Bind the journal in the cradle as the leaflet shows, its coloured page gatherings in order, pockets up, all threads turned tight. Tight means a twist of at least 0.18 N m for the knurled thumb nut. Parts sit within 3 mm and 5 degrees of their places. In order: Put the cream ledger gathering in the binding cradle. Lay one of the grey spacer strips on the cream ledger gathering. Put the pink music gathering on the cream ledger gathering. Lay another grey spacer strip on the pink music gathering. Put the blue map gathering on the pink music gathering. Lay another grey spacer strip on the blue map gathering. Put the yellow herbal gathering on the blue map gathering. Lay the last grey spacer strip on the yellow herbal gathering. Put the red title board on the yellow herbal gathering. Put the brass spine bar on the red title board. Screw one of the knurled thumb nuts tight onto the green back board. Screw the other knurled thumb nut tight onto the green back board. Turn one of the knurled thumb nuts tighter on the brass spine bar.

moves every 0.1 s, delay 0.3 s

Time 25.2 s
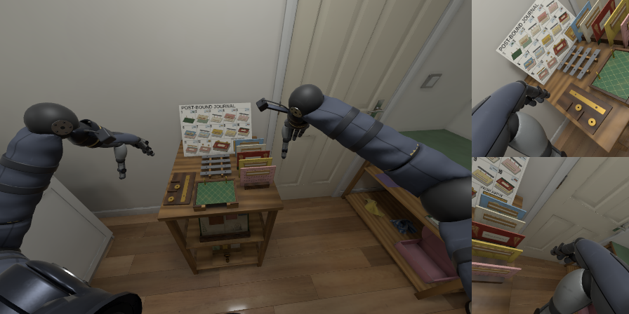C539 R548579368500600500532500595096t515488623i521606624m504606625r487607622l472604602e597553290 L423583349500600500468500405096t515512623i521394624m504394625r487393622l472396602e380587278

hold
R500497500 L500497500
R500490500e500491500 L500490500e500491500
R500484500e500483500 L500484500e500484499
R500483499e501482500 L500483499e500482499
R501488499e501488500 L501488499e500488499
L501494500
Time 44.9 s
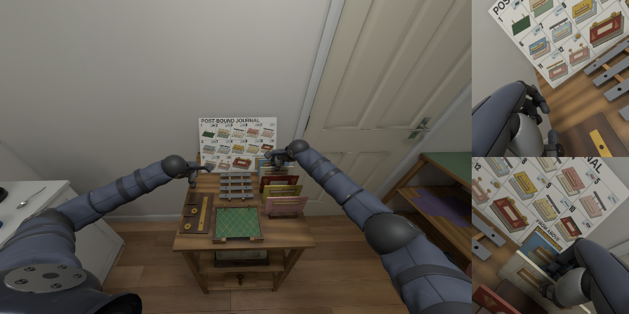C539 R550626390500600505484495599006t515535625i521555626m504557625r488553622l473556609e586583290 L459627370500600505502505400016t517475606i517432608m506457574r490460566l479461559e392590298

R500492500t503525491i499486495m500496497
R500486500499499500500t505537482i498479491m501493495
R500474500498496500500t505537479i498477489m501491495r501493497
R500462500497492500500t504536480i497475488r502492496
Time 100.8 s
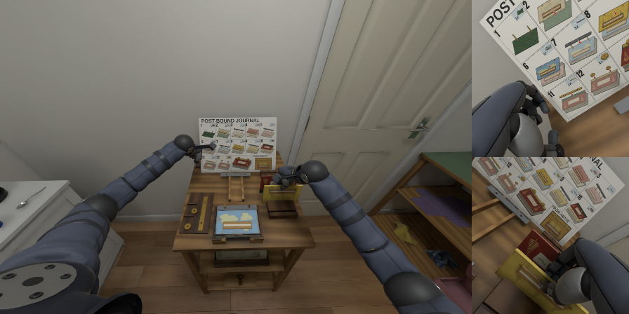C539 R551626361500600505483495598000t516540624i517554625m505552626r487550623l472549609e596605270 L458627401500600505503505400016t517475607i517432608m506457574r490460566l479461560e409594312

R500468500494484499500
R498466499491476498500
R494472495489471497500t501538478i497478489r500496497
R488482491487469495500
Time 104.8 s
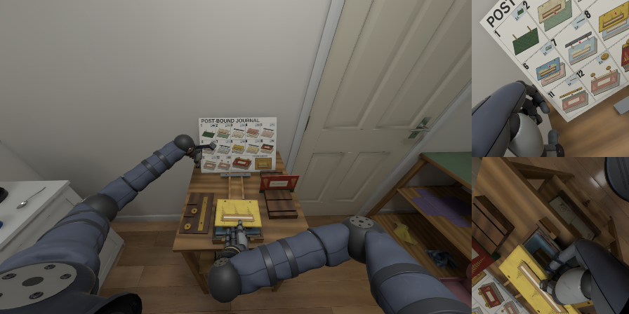C539 R507630321499514599526596487000t517540624i521555625m503550625r488546621l472549609e573588291 L458627401500600505503505400016t517475607i517432608m506457574r490460566l479461560e409594312

R501507500e501510494
R500506500e501510493
R500505500e501510493
Re501509495
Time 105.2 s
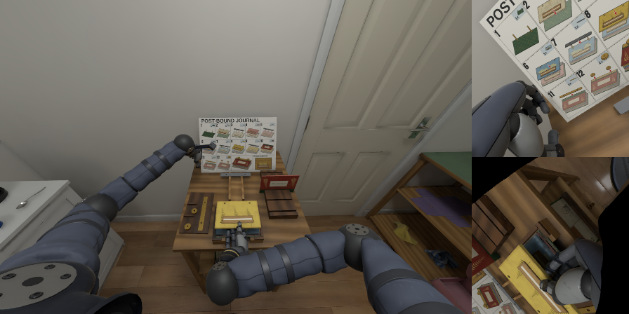C539 R507633321498513599530595488000t517540624i521555625m503550625r488546621l472549609e572593289 L458627401500600505503505400016t517475607i517432608m506457574r490460566l479461560e409594312

R500501500
hold
hold
hold
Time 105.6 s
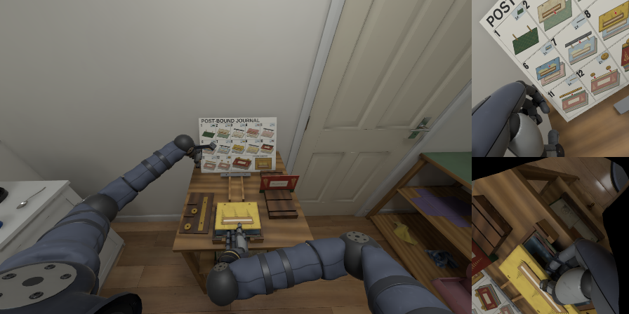C539 R507635321498513599530595488000t517540624i521555625m503550625r488546621l472549609e573597286 L458627401500600505503505400016t517475607i517432608m506457574r490460566l479461560e409594312

R500500499500500499500e500504497 L507501500
R501500500499500499500t493537478i498475487e501506495 L517503500
R501500500497500500500e501504497 L531506501
R501499500496500500500 L543509502
R500499501495500500500 L550510502
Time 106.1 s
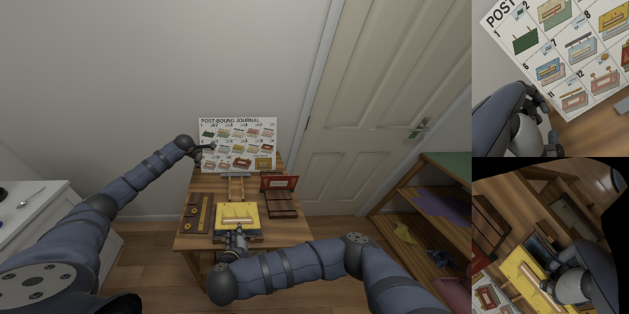C539 R507635321498513599530595488000t517540624i521555625m503550625r488546621l472549609e573598285 L460627401500600505503505400016t517475607i517432608m506457574r490460566l479461560e410594312

R500500501495500500500 L552510501
R500500500496500500500 L552510501
L551511501
R500499500499500500500 L543513501
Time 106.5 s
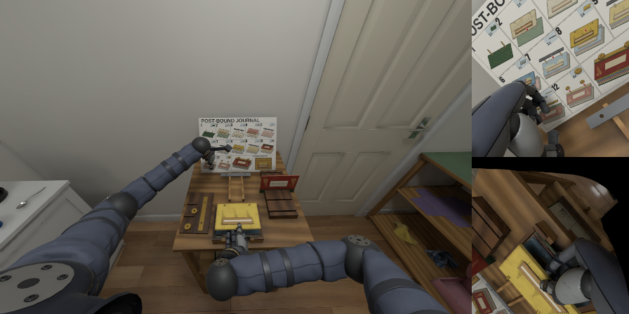C539 R507635321498519598531594483000t517540624i521555625m503550625r488546621l472549609e573599285 L476631401500600505503505400016t517475607i517432608m506457574r490460566l479461560e422598317

L532515501
R500500500 L518519500e515502500
L507519500
L501515500
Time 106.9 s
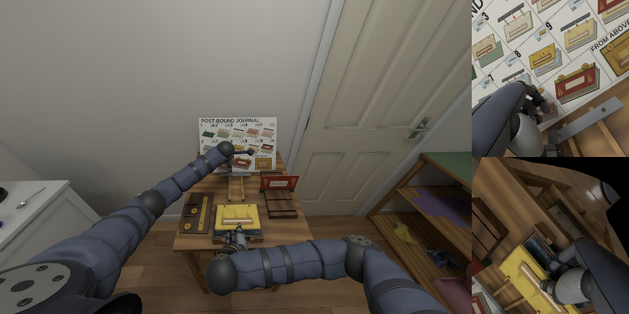C539 R507635321498523597531593479000t517540624i521555625m503550625r488546621l472549609e573599285 L498636402500600505503505400016t517475607i517432608m506457574r490460566l479461560e440601320

L499510500
L500504500
L500501499
hold
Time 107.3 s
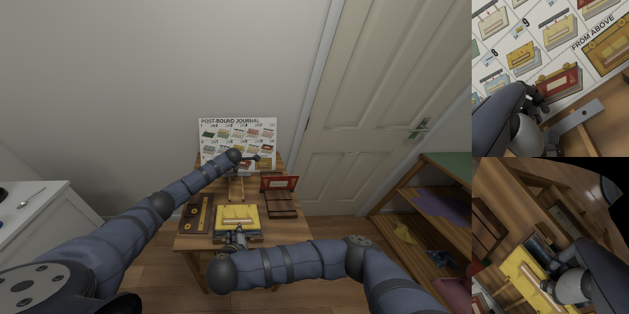C539 R507636321498523597531593478000t517540624i521555625m503550625r488546621l472549609e574599285 L503644402500600505503505400016t517475607i517432608m506457574r490460566l479461560e444603320

hold
Rt498528487i499481491m502490495r500497498 L500501500
R500499499t497510496i500493497m501497498r500499499 L500503500
R500498499t500499500i501501500m500501500r500501500l500501500 L500506499
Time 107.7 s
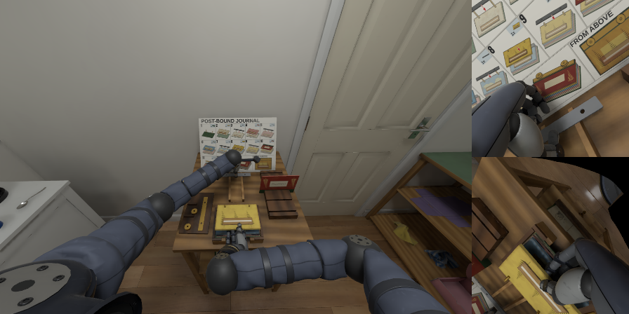C539 R507636321498523597531593478000t517540624i521555625m503550625r488546621l472549609e573599285 L503646402500600505503505400016t517475607i517432608m506457574r490460566l479461560e444603320

R500497499t500498500i501502500m500502500r500503500l500503500 L500508499
R500497496500501502500t499497500i500503500m500503500r500504500l500504500 L500509499500501500500
R500497494499503505500t499497500i500504500m500504500r500505500l500505500 L500508499
R500498492498504510500t499495500i500505500m500509500r500512501l500509500 L500508499
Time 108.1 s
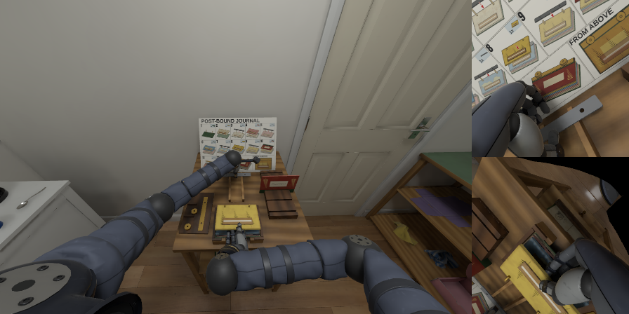C539 R507635321498523597531593478000t517539624i521556625m503551625r488547621l472549609e573599285 L503647402500600505503505400016t517475607i517432608m506457574r490460566l479461560e444603319

R500499489498505513500t499497500m501507500r500510501 L500507500
R501499488498506515500t499498500i500501500r500508501l500507500 L500505500
R501499488498505515500i500499500l500504500 L500503500
R500499490499504512500i500498500l500503500
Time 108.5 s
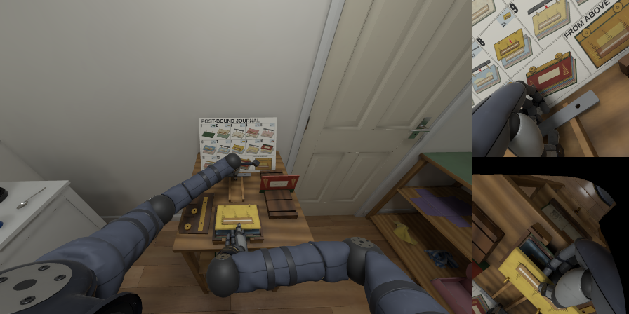C539 R507634318500525597522595476009t517535624i521561626m502557626r488553621l472555609e575600284 L503651402500600505502505400016t517475607i517432608m506457574r490460566l479461560e445605318

R500500493499503508500t499500500
hold
R500500499
hold
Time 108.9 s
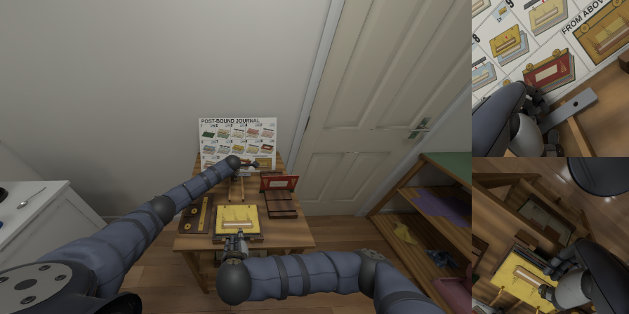C539 R507634313502527596500596473013t516533624i521562626m503561626r488561622l472563609e579605279 L503652402500600505502505400016t517475607i517432608m506457574r490460566l479461560e445605318

Rm501500500
R500499500500501501500t500496500i500504500m501503500r500504500l500504500 Lt500495500i500505500
R503497501499505503500t500491500i500508500m500508500r500509500l500508500
R507493503498511505500t500492500 Li501506500
R513487506497519509500 Lt500498499i501506499
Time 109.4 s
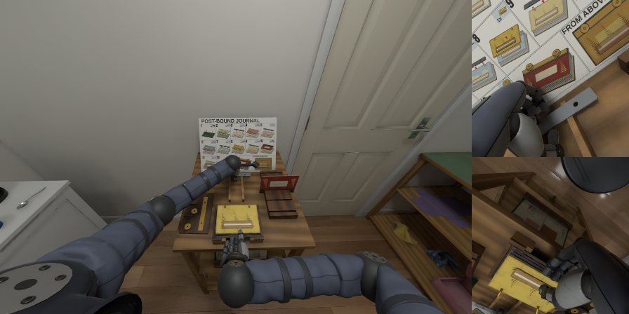C539 R507634313502528596496596472013t515533624i521561626m504561626r488561622l472563609e580605278 L503652402500600505502505400016t517475607i517432608m506457574r490460566l479461560e445605318

R517482508497527514500 Lt500500499i500501499
R522479510497532516500 Li500502499m500500499
R525477512498534517500e501498502 Lt500499499i500502499m500500497r500500497l500500497
R527477513498535516500e510482513 Lt501498499i501504499
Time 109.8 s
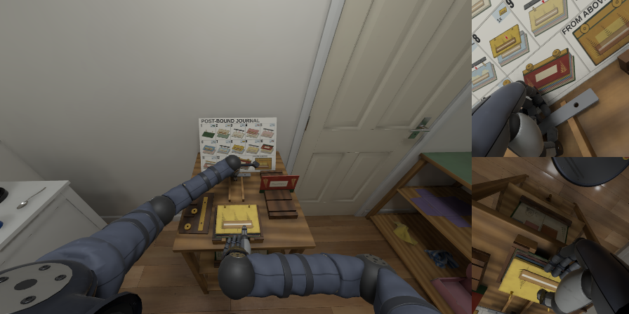C539 R511631314516532594483594471028t515525624i521568626m504569626r488570622l472571609e580607277 L503652402500600505502505400009t517471607i518437608m506457574r490460566l479461560e445605318

R528477515499535516500e517471518 Lt501497499m500500497r500500497
R527479519500534517500e522467516 Lm500500497r500500497l501500498
R526482523501534518500e524465513 L500498500m500500497l501499498
R526485529503534518500e526464509 L500495499t499498499i500504498m500500497r500499498l500499498
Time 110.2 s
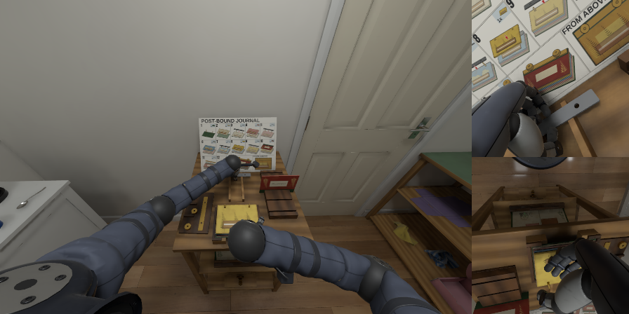C539 R523621318550544575448584485029t515524624i521569626m504569626r488570622l472571609e581605278 L503652402500600505502505400009t517471606i518438608m507457572r490460564l479461557e445605318

R526488533504534518500e526463506 L501491499r500499498l500499498
R526489535505533519500e522474501 L501486496
R526490536505533519500e514491497 L501483491
R525491535505533520500 L500483480
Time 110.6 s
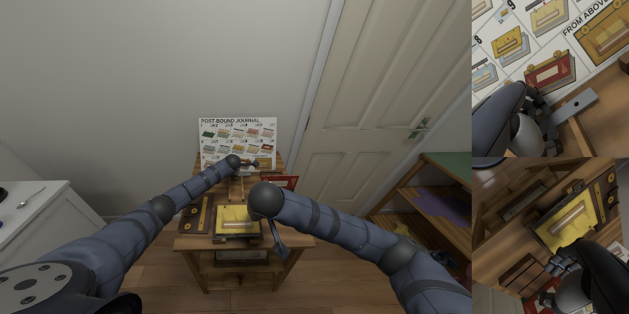C539 R535614327568559544429567519029t515524624i521569626m504569626r488570622l472571609e591590284 L503651402500600505502505400008t518470606i518438608m507457568r490460561l479460555e445605318

R524491533506532520500 L500486470
R522493530506531521500 L501488463
R520496527506530522500 L501490459e483506491
R519498525507529523500 L501491458499500500500
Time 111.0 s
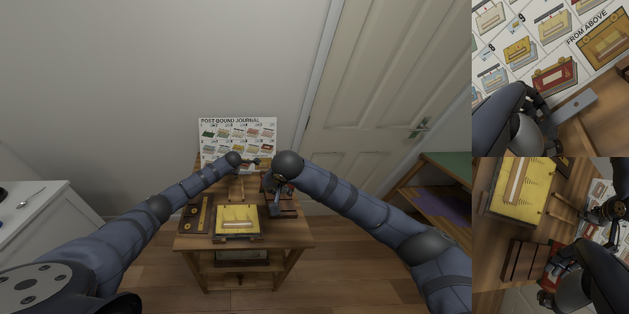C539 R546610342562577514433543560029t515524624i521569626m504569626r488570622l472571609e598584283 L503644397500600505502505400008t518470606i518438608m507457567r490459559l479459554e441605318

R517499524507529523500 L501491458
R516499523507528522500 L501491458
R515499521507526521500 L501491459
R512500515505520516500 L501491460
